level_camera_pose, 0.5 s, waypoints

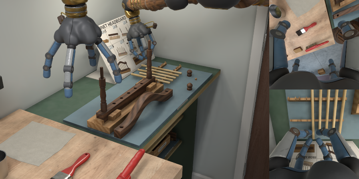R 48 683 1797, 28 95 -17, -94 23 -25, 28, tips 0 -24 179, 23 0 179, 0 24 179, -23 0 179. L -162 427 963, 0 100 0, 20 0 98, 195, tips 0 110 179, 110 0 179, 0 -110 179, -110 0 179. Base. Camera 777, -1 44 90, 100 1 0
R512671699528595483406523475028t500500500i500500500m500500500r500500500 L460607491500600500520500598195t500500500i500500500m500500500r500500500 B500500500

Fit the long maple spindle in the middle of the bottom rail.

R512685701525596485406521474028m500500499r500500499
